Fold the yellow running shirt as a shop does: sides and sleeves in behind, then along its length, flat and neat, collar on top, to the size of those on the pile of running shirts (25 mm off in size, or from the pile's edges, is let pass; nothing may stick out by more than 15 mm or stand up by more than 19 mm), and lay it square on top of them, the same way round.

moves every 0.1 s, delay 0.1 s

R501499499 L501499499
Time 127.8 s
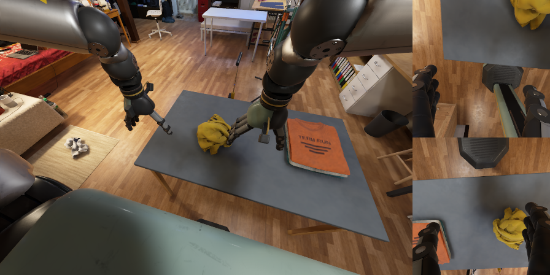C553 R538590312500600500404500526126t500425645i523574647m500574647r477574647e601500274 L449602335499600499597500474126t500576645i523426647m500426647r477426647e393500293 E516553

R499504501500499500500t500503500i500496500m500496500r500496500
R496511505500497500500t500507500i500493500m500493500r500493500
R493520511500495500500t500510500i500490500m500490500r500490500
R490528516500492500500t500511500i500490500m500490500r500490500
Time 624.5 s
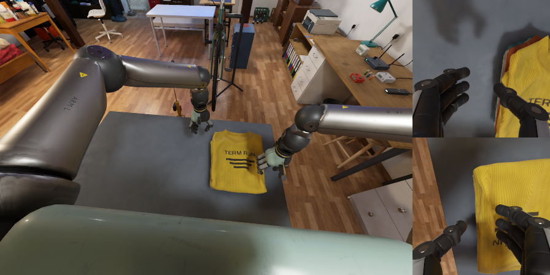C555 R572651312500600500400500508044t500468645i523530647m500530647r477531647e631548281 L493652366500600500600500492036t500528645i523474647m500474646r477474647e440547326 E505555

R520499499 L496500497
R511499500
R504499500 L498499499
hold
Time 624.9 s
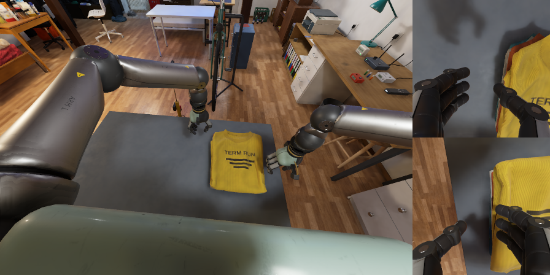C555 R582651312500600500400500508044t500468645i523530647m500530647r477530647e635548274 L492652365500600500600500492036t500528645i523474647m500474646r477474647e438547326 E505555

hold
hold
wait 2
R498499499
L498499500
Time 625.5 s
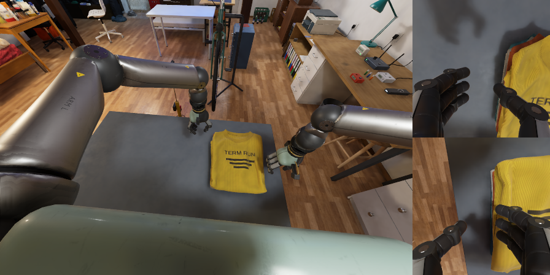C555 R582651312500600500400500508044t500468645i523530647m500530647r477530647e635548273 L492652365500600500600500492036t500528645i523474647m500474646r477474647e438547326 E505555

hold
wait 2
E496501
E478501
E447500
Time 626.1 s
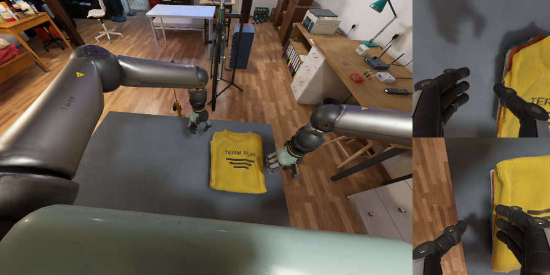C555 R582651313500600500400500508044t500468645i523530647m500530647r477530647e635548274 L491652366500600500600500492036t500528645i523474647m500474646r477474647e438547325 E505555

E413500
E385500
E371500
E374500
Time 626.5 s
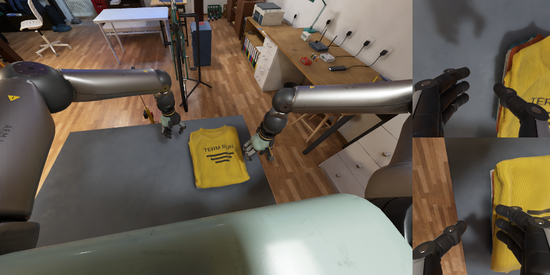C555 R545651337500600500405500470044t500468645i523530647m500530647r477530647e609548321 L441652352500600500595500530036t500528645i523474647m500474646r477474647e407546294 E483555

E392500
E423500
hold
hold
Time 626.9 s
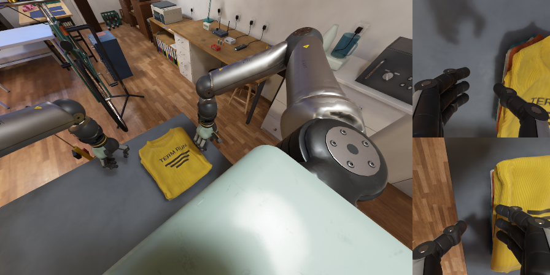C555 R495651345500600500427500432044t500468645i523530647m500530647r477530647e559548358 L394652313500600500573500568036t500528645i523474647m500474646r477474647e389546247 E457555

hold
hold
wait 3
E505500
E524500
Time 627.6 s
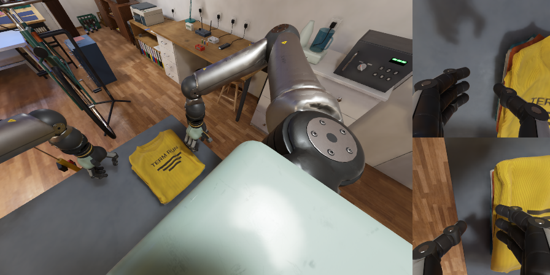C555 R491651345500600500430500429044t500468645i523530647m500530647r477530647e555548360 L392652309500600500570500571036t500528645i523474647m500474646r477474647e388547243 E455555

E553500
E586500
E614500
E636500
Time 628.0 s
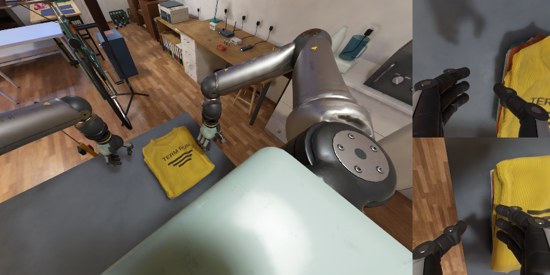C555 R512651345500600500418500443044t500468645i523530647m500530647r477530647e578548348 L408652329500600500582500557036t500528645i523474647m500474646r477474647e392547264 E466555

E648500
E649500
E638500
E618500
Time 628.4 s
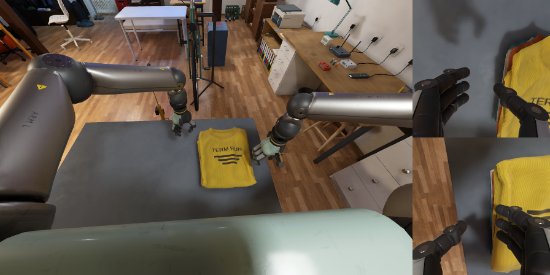C555 R576651318500600500400500501044t500468645i523530647m500530647r477530647e632548283 L482652365500600500600500499036t500528645i523474647m500474646r477474647e432546321 E501555

E588500
E554500
hold
hold
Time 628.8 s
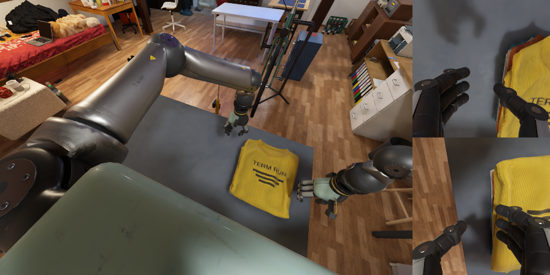C555 R606651278500600500410500543044t500468645i523530647m500530647r477530647e642548223 L541652360500600500590500457036t500528645i523474647m500474646r477474647e477547342 E526555

hold
hold
hold
hold
R499499504 L500500497
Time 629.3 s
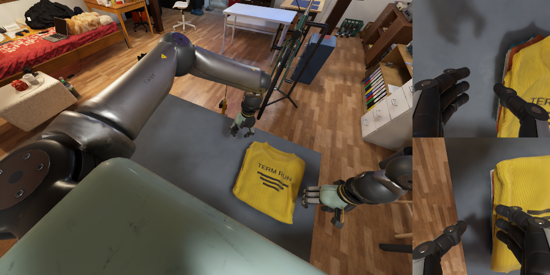C555 R608651275500600500412500547044t500468645i523530647m500530647r477530647e642548218 L545652359500600500588500453036t500528645i523474647m500474646r477474647e481547343 E528555

R500500509 L503500494
R501500513 L505500491
R501500517 L506501490
R501500519 L507501489
